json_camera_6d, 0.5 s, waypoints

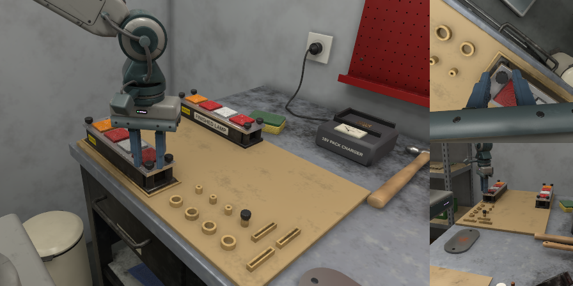R -121 32 632, -4 88 47, -99 -8 7, 31. Base. Camera 415, 5 -88 -48
{"arm": {"position": [-0.121, 0.032, 0.632], "rotation": [-0.105, 0.466, -0.879, -0.994, -0.083, 0.074], "gripper": 0.031}, "base": [0.000, 0.000, 0.000]}

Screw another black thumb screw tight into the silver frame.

{"arm": {"position": [-0.121, 0.031, 0.632], "rotation": [0.823, 0.295, -0.486, -0.567, 0.373, -0.734], "gripper": 0.031}, "base": [0.000, 0.000, 0.000]}
